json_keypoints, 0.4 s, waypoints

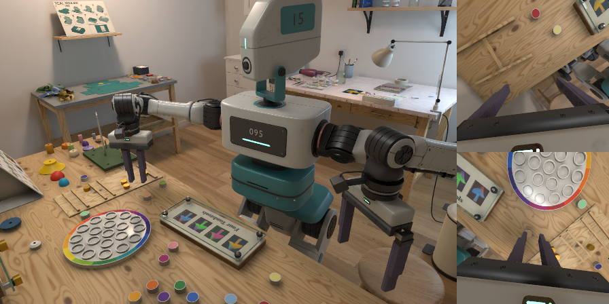R 366 -330 92, 0 1 -100, 47 -88 0, 32. L 346 394 125, -1 -1 -100, -58 -82 2, 128. Base. Camera 907 479 617, -71 -55 -43, -60 80 -3
{"right": {"points": [365.1, -330.7, 211.8, 353.5, -307.2, 91.9, 377.9, -352.8, 91.8]}, "left": {"points": [347.2, 395.4, 245.4, 303.5, 333.3, 126.6, 388.8, 454.2, 124.2]}, "base": [0.0, 0.0, 0.000]}

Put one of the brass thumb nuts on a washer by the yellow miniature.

{"right": {"points": [337.3, -455.4, 193.2, 316.9, -439.0, 73.3, 357.3, -471.2, 73.1]}, "left": {"points": [347.4, 395.3, 245.7, 303.7, 333.4, 126.9, 389.0, 454.3, 124.6]}}
